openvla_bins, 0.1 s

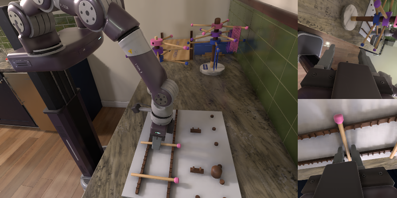R 29 160 610, -7 79 60, -20 58 -79, 23. L -103 -329 1030, 35 91 -24, -6 -23 -97, 66. Base. Camera 508, -11 -82 -57

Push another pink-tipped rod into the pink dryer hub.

128 128 128 128 127 128 0 128 128 128 128 128 128 179 128 128 128
